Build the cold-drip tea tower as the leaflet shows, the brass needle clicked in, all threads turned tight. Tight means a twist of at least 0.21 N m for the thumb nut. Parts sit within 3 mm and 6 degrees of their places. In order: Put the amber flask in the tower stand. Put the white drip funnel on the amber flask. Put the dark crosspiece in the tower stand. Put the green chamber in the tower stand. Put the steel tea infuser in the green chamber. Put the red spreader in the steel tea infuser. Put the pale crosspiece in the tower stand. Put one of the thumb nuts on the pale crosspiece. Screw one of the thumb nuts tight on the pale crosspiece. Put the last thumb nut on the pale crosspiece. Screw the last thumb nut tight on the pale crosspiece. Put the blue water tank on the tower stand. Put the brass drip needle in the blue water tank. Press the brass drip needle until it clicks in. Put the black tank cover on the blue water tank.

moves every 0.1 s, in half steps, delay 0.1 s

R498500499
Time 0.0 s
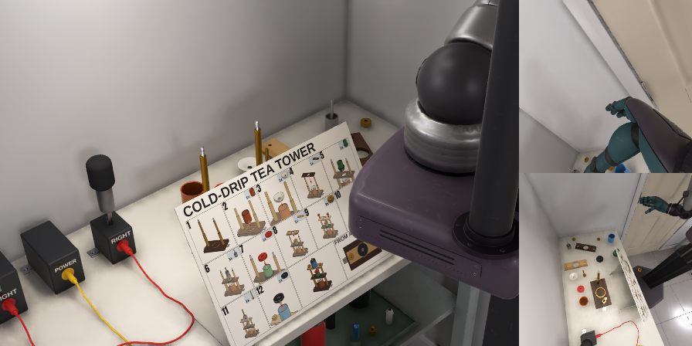C536 R607699585452526583586498551096t515488623i521606624m504606625r487607622l472604602e614608556

Rm500498500
Ri498500500m500481499r500489501l500498501
Ri496500500m500456485r500458494l502476507
Ri495500500m502445462r502436467l506446496
R499498497m502458456r503449447l507439468
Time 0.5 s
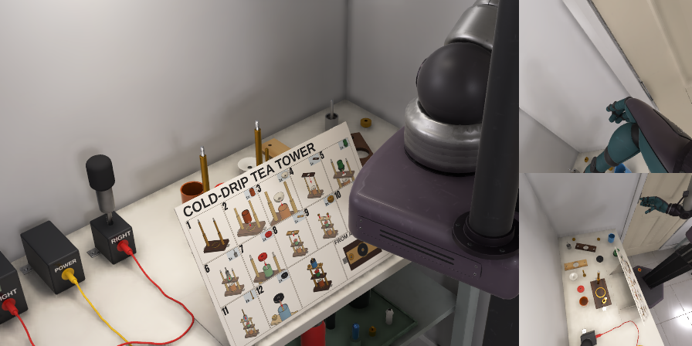C536 R607699585452526583586498551081t515488623i517606624m504562610r488563614l474578609e614608556

Ri498500500m502482468r502476456l504462454
Rl502488463
Rm500499494l500500483
Rt500501500i500499500m500500496r500501495l501500494
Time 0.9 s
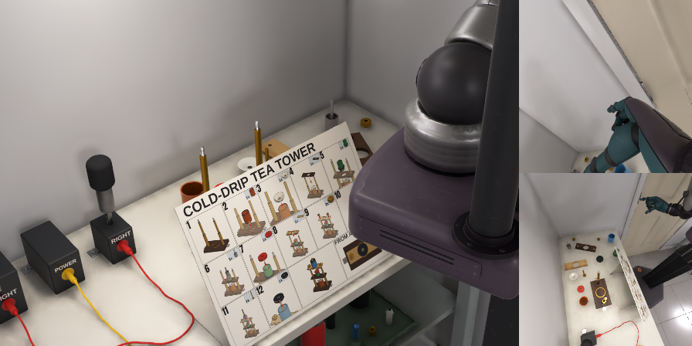C536 R607699585452526583586498551072t515488623i516605624m506544578r490539570l479539562e614608556

R489500502498498499500t500511501i500489501
R474502507496494499500t500514501i500491501
R452506514493490495500t500508501i500492501
R430508521491484495500t500505500i500495500
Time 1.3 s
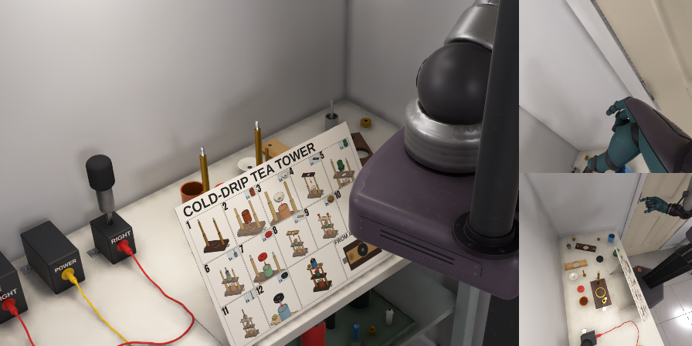C536 R604700586450528582585498553055t515500624i516595625m506544575r490540566l479539559e612607557

R411512529488480493500t500504501i500493501m500500498r500500499l500500499
R391514535484476490500t500501500i500499500m500499500r500499500l500501500
R377516538483472489500t500501500i499500500r500499500
R369516539483470488500m500500501r500500501l500500501
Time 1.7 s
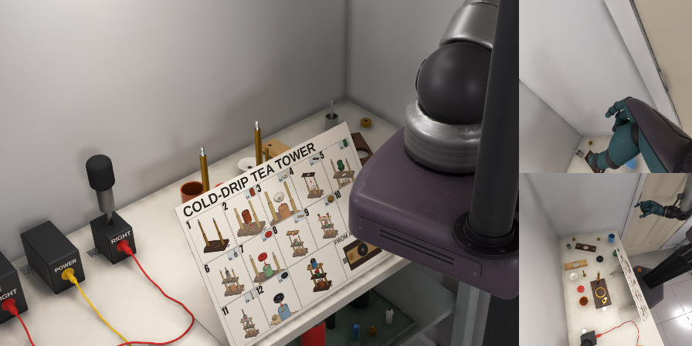C536 R588702591442536573578499563050t515502625i515591626m506543574r490540566l479539559e603604562

R365514538483470488500r500501500
R363512537482470485500
R360510534483470483500
R357506529483472483500
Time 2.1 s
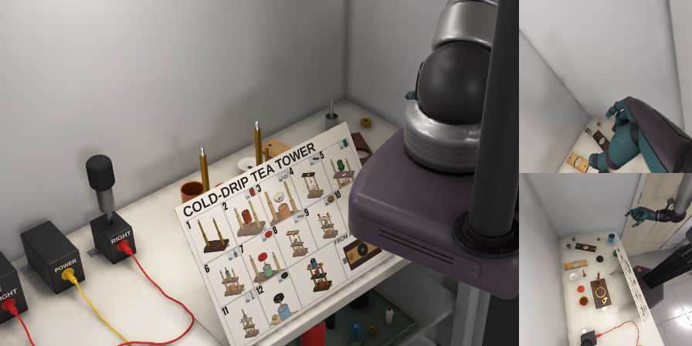C536 R567705597434547559567500575050t515503625i515591625m506544575r490540566l478539560e588599566

R356504520483472483500
R357498512485474482500
R356494503485476482500
R356490492488478481500
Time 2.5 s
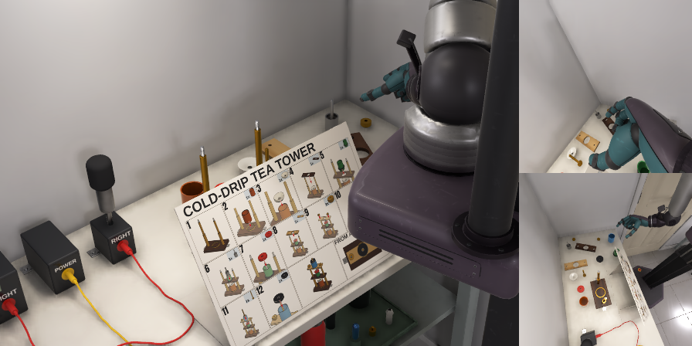C536 R544706599432558545555501583050t515503625i515591625m506544575r490541566l478539560e571592565

R356486481488480481500
R358482469488480481500
R363476461490482481500
R369472450490482481500
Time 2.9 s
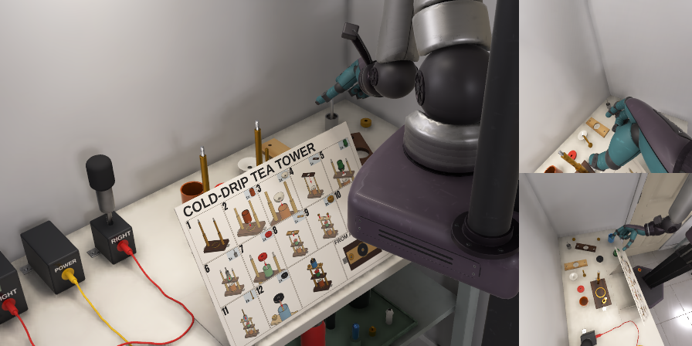C536 R522704596434568533546501589050t515503625i515591625m506544575r490541566l478539560e555585558

R382470444492484482500
R396470441494486483500
R419474443496488488500
R440476448497490490500
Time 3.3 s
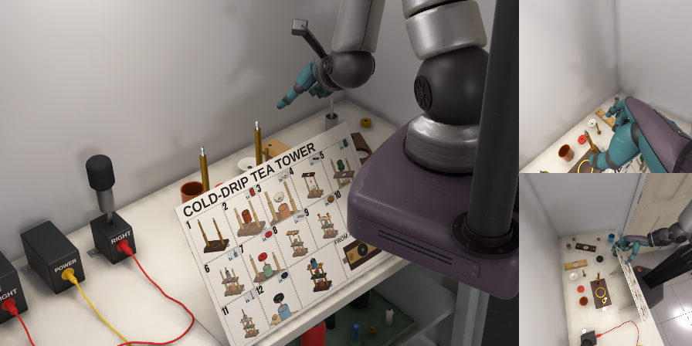C536 R504700587439575525539500592050t515502625i515591625m506544575r490541566l478539560e543577547

R465482462
R483488477499496496500
R493496489
hold
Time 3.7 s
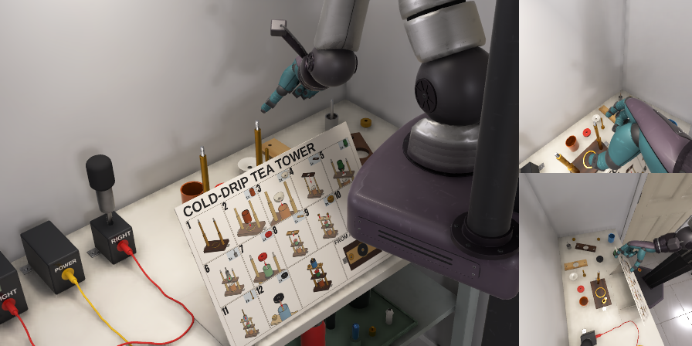C536 R499698582440577523536500593050t515502625i515591625m506544575r490541566l478539560e540575542

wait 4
R503498499
R503498497
R505496498
hold
hold
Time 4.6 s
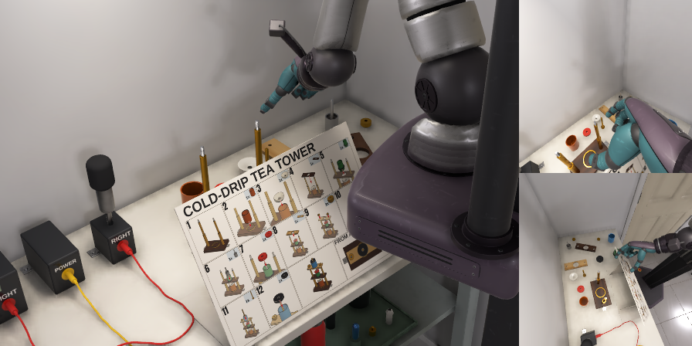C536 R499698582440577523536500593050t515502625i515591625m506544575r490541566l478539560e541574541

hold
hold
B501496498
B505486492
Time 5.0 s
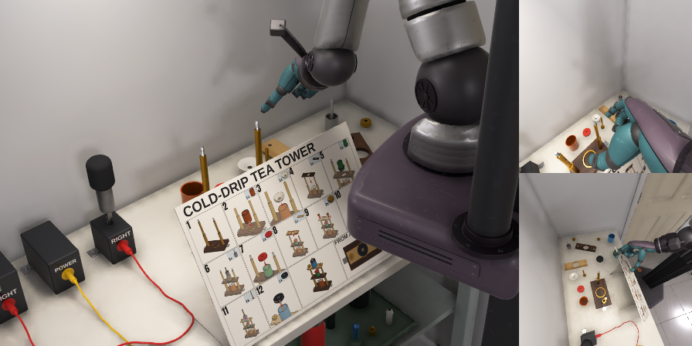C536 R500697582440577523536500593050t515502625i515591625m506544575r490541566l478539560e541574542

B510472485
B514458478
B517448473
B519443470
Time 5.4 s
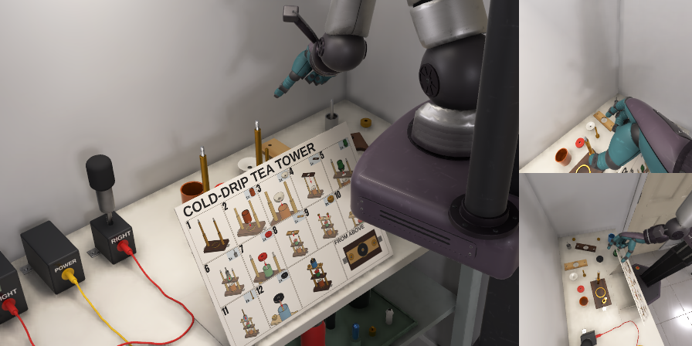C536 R511697602442577527541500591050t515502625i515591625m506544575r490541566l478539560e549574560

B519442469
B518445471
B515453475
B512464480
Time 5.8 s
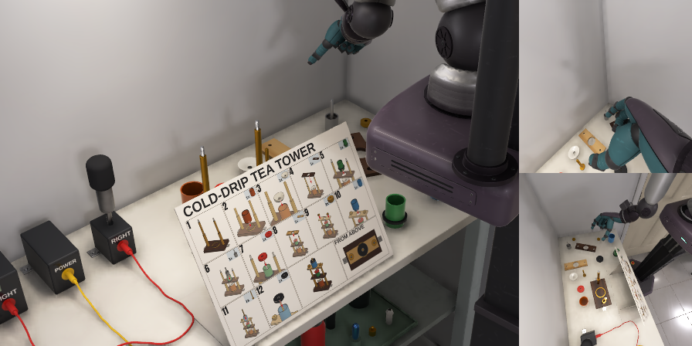C536 R528698631444577531549500587050t515502625i515591625m506544575r490541566l478539560e563574584

B508476487
B504490494
hold
hold
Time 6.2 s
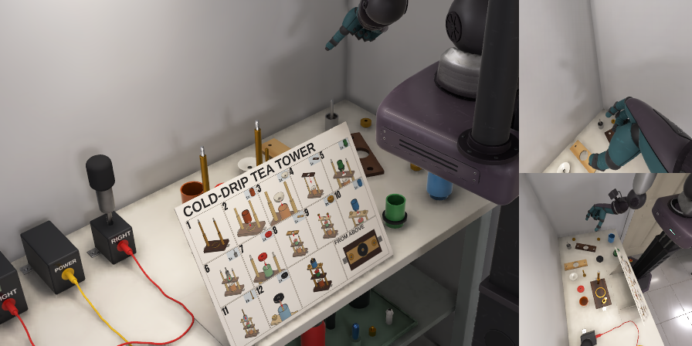C536 R533697637445577533551500586050t515502625i515591625m506544575r490541566l478539560e567574591

hold
hold
hold
hold
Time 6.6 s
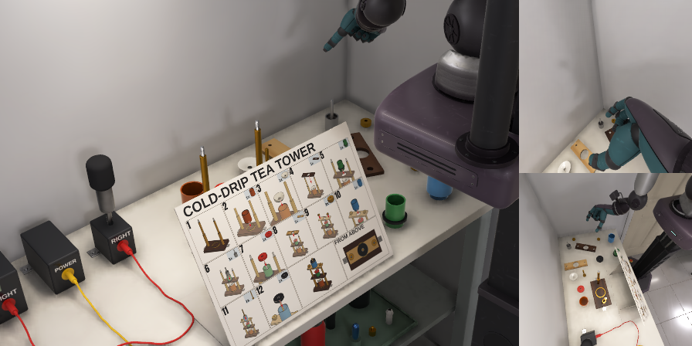C536 R533697638445577533551500586050t515502625i515591625m506544575r490541566l478539560e567574591

hold
hold
R487506496500498500500
R469516492498496498500
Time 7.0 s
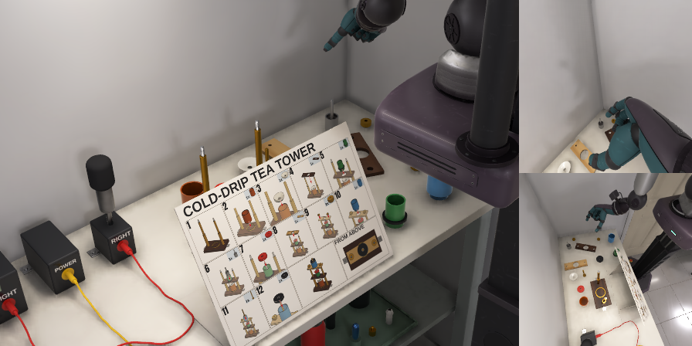C536 R533698638445577533551500586050t515502625i515591625m506544575r490541566l478539560e567574591

R445530488498492498500
R428540485497490495500
R408550481497486495500
R392558478497486493500
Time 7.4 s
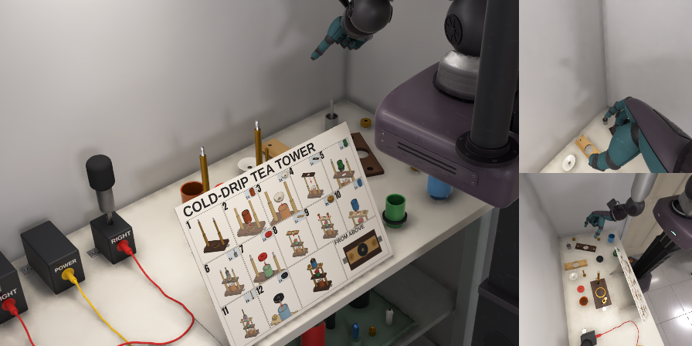C536 R523703636445578529546500589050t515502625i515591625m506544575r490541566l478539560e560579595

R381564474497484493500
R373568473497482493500
R373568473497482493500
R373568473497482493500
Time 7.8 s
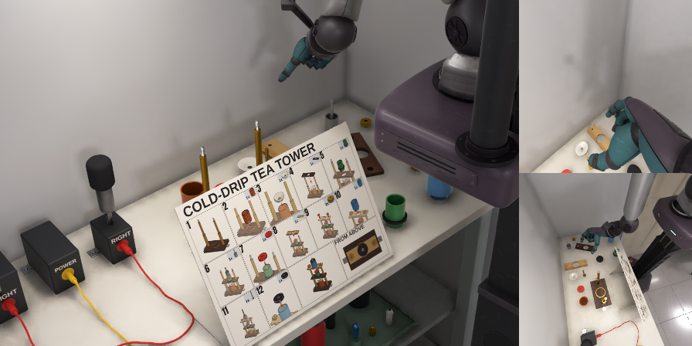C536 R503714632446581522538500592050t515502625i515591625m506544575r490541566l478539560e546590599

R373568473497482493500
R373570473497482493500
R373572473497482493500
R375572471497482493500
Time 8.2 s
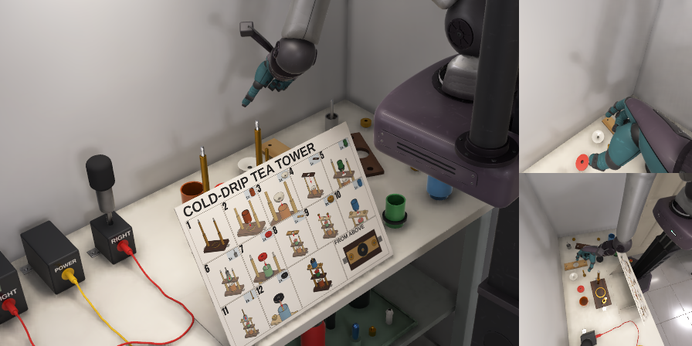C536 R483725627447583516529500596050t515502625i515591625m506544575r490541566l478539560e532601599

R377574471497482493500
R383578471499480494500
R400584469499480494500e439594489
R421588467501480496500
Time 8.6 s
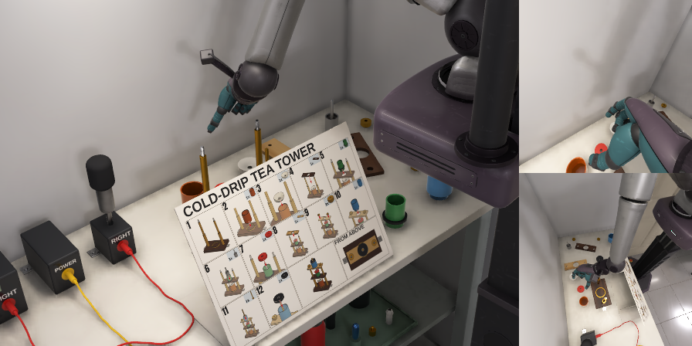C536 R464738623449585510519500598050t515502625i515591625m506544575r490541566l478539560e521614596

R445598466500480498500
R468606466500480502500
R488612467500480502500
R501608474501482504500
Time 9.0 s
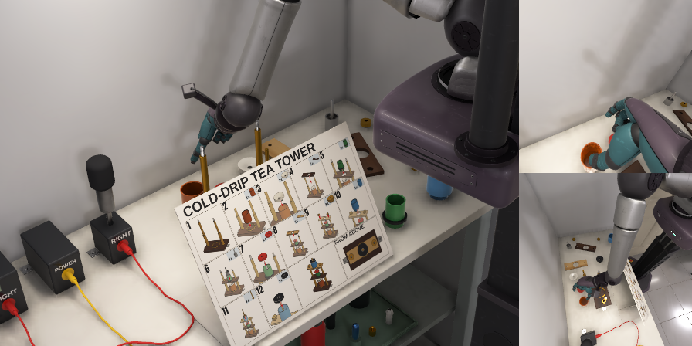C536 R456754617449586504508500600050t515502625i515591625m506544575r490541566l478539560e515630596

R506592481501486504500
R506572487
R503546492
R503524496500498502500
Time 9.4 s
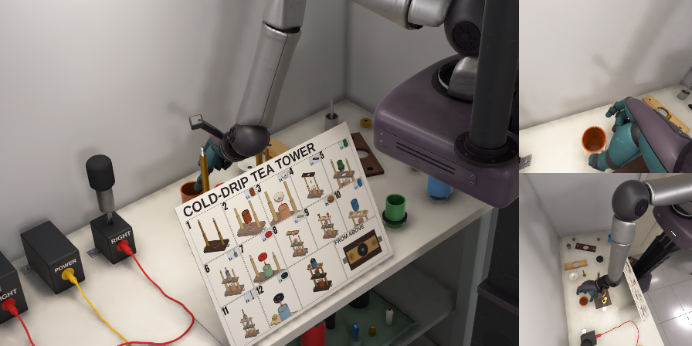C536 R456767615447585501502500600050t515502625i515591625m506544575r490541566l478539560e513642596

hold
hold
hold
hold
hold
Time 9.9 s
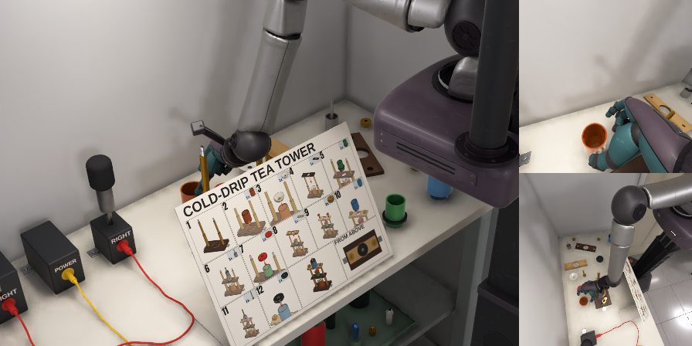C536 R456769614447585501502500600050t515502625i515591625m506544575r490541566l478539560e513644596

R498508500t500502500i501498500m500500499
R492520501t500504500i501496500m500500497r500500498l500500498
R484532499t500502500i500498500m500500499r500500499l501500500
R480536500t500505500i500496500m500500498r500500498l501500498
R482532501t500499500i499500500m500500502r500500501l500500501
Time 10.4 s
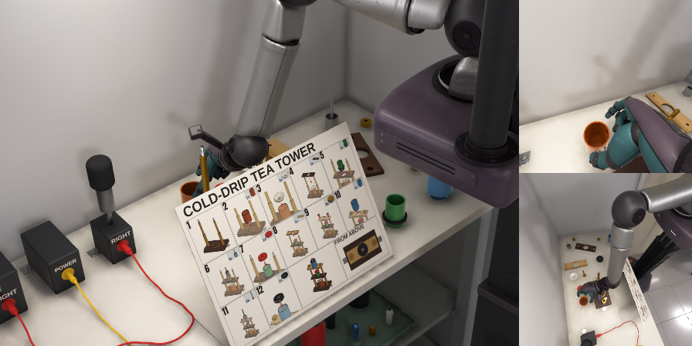C536 R454773614447585501502500600045t515506625i515588625m506544573r490540565l479539559e512648595

R486526501t500499500i500501500l500500501
R492516501
R496508501i500501500
hold
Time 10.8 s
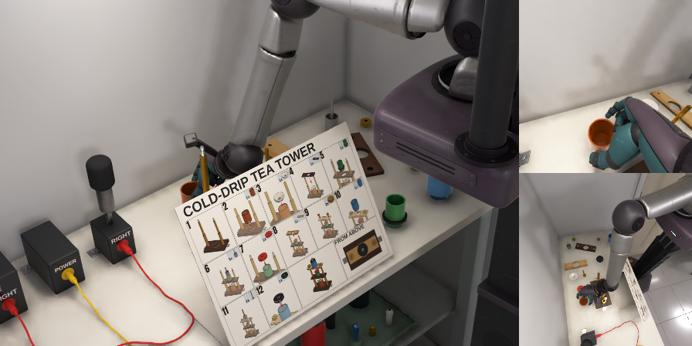C536 R452776615447585501502500600046t515505625i515589625m506544575r490540566l479539560e512652594

hold
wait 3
Rt499511500i500488500
hold
Rt500510500
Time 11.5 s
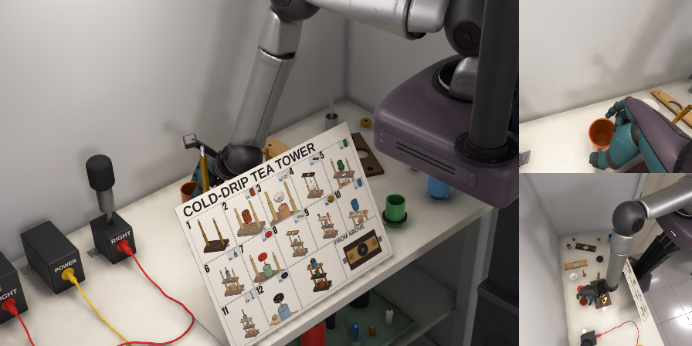C536 R452777615447585501502500600039t515510625i515583626m506544575r490540566l479539560e512652594

Rt500503500i500498500m500500499l500500499
Rt501509499i501491499m500500497r500500497l500500498
Rt501515498i502485498l501500497
Rt501515498i502484498m500500497r500500497
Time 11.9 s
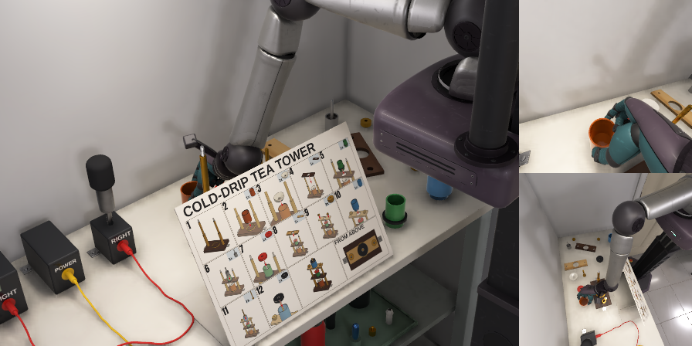C536 R452777615447585501502500600033t515514624i515579625m506544572r490540564l479539557e512652594

R502498498t501518497i502481497m500500497r500500497l501501497
Rm500500497r500500497
Rm500500497r500500497l500500498
Rm500500497r500500497l500500498
R502498500
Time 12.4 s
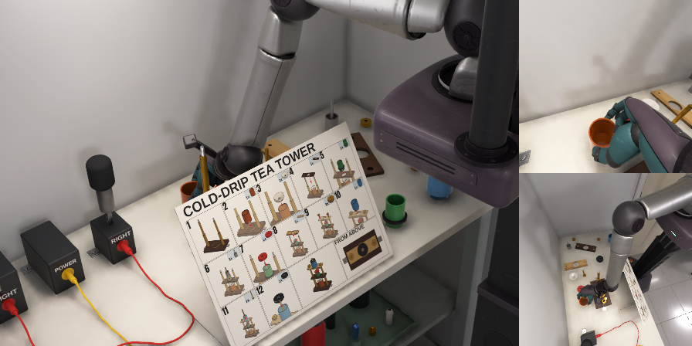C536 R452777614447585501502500600032t515514624i516579625m506544568r490540560l479540555e512652594

Rm500500497r500501497l500501498
hold
Rm501500497l500501498
hold
Rm500501498r500501499l500501499
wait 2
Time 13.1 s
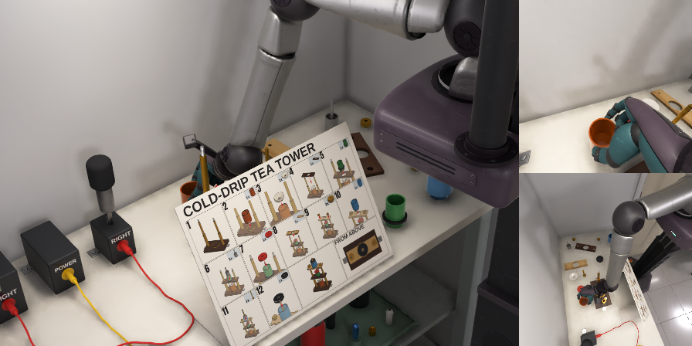C536 R451777615447585501502500600033t515514624i516579625m506545563r490542556l478542551e512653594

R504480503r499501499
R504458503
R509430504498504500500
R517410505498510500500
R525396507496520499500
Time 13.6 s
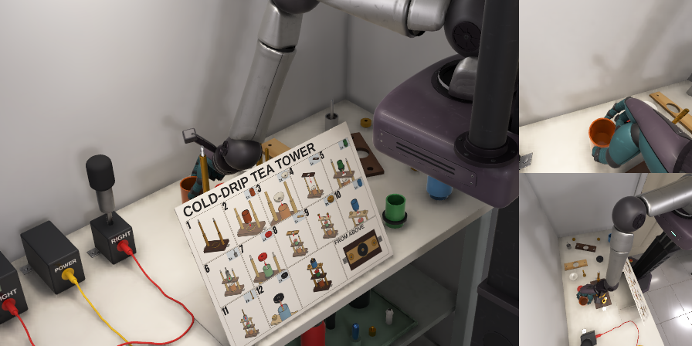C536 R452770615447585501503500600033t515514624i516579625m506545563r490543556l478542551e512644595

R531390508494530499500
R528392501494538497500
R523398494494544497500
R515408482496548497500
